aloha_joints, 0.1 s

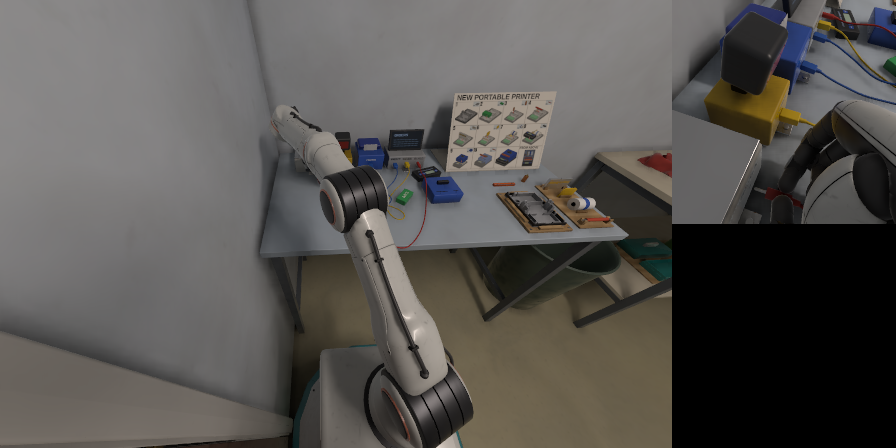R joints -23 45 54 -58 90 104, 817 184 25, 39 20 -90, -1 -98 -22, 0, tips 24 52 155, 26 78 157, 9 63 92, -14 60 82, -30 58 75. Torso joints 346. Base. Camera 22 153 562, 68 -4 -73, -5 -100 0
[-0.393, 0.782, 0.950, -1.021, 1.562, 1.807, 0.00, 0.024, 0.052, 0.155, 0.026, 0.078, 0.157, 0.009, 0.063, 0.092, -0.014, 0.060, 0.082, -0.030, 0.058, 0.075, 0.346, 0.000, 0.000, 0.000]

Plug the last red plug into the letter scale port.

[-0.392, 0.784, 0.950, -1.016, 1.553, 1.823, 0.00, 0.024, 0.056, 0.154, 0.027, 0.074, 0.154, 0.009, 0.063, 0.092, -0.014, 0.060, 0.082, -0.030, 0.058, 0.075, 0.346, 0.000, 0.000, 0.000]
